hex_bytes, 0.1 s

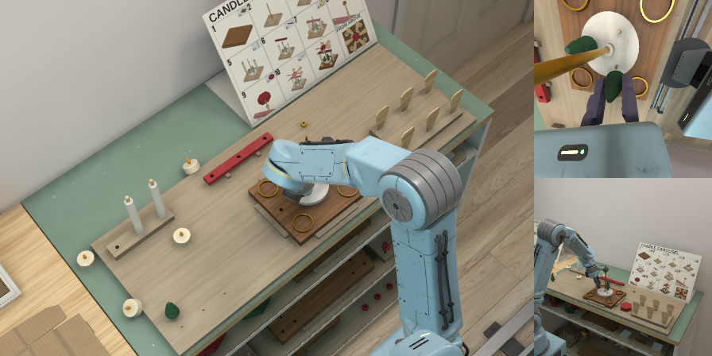R 23 1292 805, 17 94 30, 86 1 -50, 23. Base. Camera 1400, -4 84 54, 100 5 0

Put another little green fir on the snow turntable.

81C7FF830800800800FFF800800800
